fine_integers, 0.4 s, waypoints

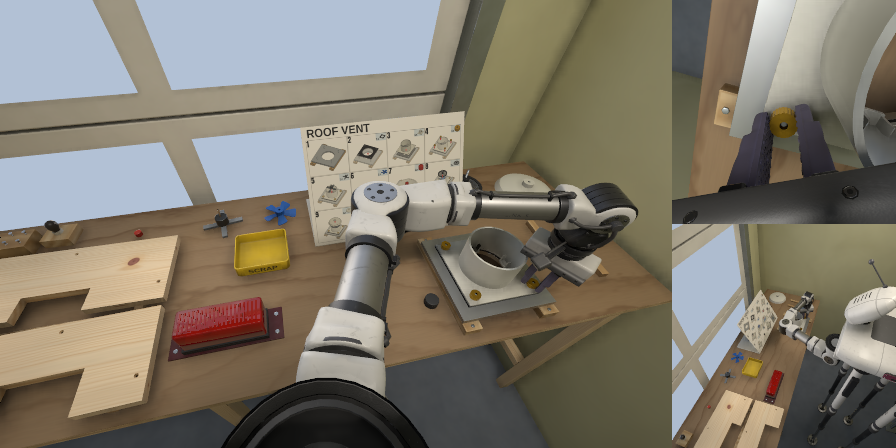R 549 -469 58, 0 0 -100, 80 60 0, 20. Base. Camera 249 -7 606, 68 -6 -73, -9 -100 0
54942,-46876,5785,13963,28115,-3,2046,0,0,0

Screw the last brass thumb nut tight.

55034,-46796,5778,25192,18748,-29,1259,4,11,0
